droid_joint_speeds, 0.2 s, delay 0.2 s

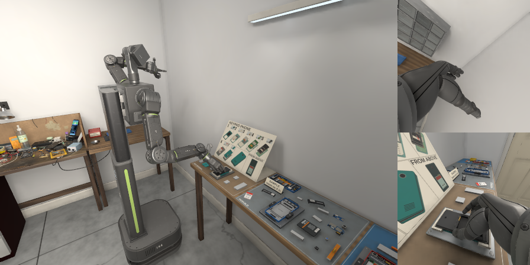R joints -15 26 -4 101 -25 -64 128, 423 -414 792, 60 -2 -80, -4 -100 0, 26, tips 13 12 104, 12 67 105, 6 36 62, -9 34 54, -18 33 48. L joints 26 136 -8 135 -116 70 13, 420 445 1371, 96 17 -22, 23 -92 31, 81, tips 13 10 103, 18 -89 104, 3 -90 105, -11 -90 102, -24 -88 86. Torso joints 801. Base. Camera -243 -1222 1439, 49 80 -35, 84 -53 -3

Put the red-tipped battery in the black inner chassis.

[-0.05, 0.07, 0.06, 0.19, 0.10, -0.09, -0.09, 0.66, 0.000, 0.000, 0.000, 0.000, 0.000, 0.000, 0.000, 0.000, 0.000, 0.000, 0.000, 0.000, 0.002, -0.003, 0.006, 0.00, 0.00, 0.00, 0.00, 0.00, 0.00, 0.00, 0.00, 0.000, 0.000, 0.000, 0.000, 0.000, 0.000, 0.000, 0.000, 0.000, 0.000, 0.000, 0.000, 0.000, 0.000, 0.000, 0.000, 0.000, 0.000, 0.00]
